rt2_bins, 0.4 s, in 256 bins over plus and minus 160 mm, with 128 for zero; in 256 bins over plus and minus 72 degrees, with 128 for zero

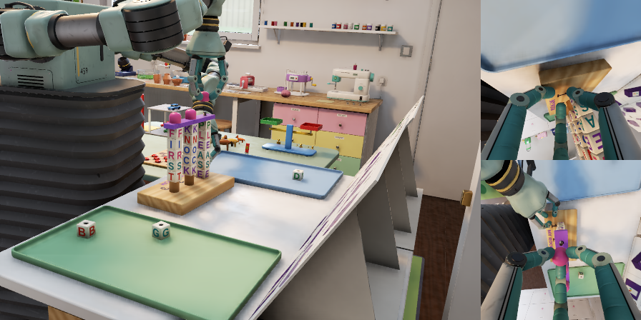R 423 -49 250, 0 0 -100, 63 -78 0, 21, tips 0 -19 146, 16 8 146, -16 9 146. L 397 3 53, 11 -60 -79, 98 18 0, 22, tips 0 19 147, 17 -10 147, -16 -9 147. Base. Camera 701 -1089 395, -16 95 -28, 98 18 5

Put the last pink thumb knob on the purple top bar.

0 130 129 122 128 128 128 244 128 128 128 128 128 128 128 128 128 128 128 128 128 128 128 211 128 128 128 128 128 128 128 128 128 128 128 128
